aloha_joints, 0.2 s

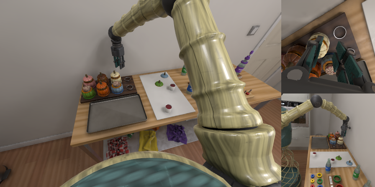R joints 127 6 27 72 -28 -62 74, 906 -77 172, 0 1 -100, -73 -68 -1, 34. Torso joints 648. Base. Head -16 45. Camera 128 -22 619, 68 -20 -71, -28 -96 0
[2.212, 0.104, 0.465, 1.257, -0.483, -1.075, 1.283, 0.30, 0.648, 0.000, 0.000, 0.000, -0.285, 0.791]

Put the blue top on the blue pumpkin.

[2.221, 0.166, 0.441, 1.295, -0.509, -1.056, 1.247, 0.30, 0.649, 0.000, 0.000, 0.000, -0.285, 0.791]
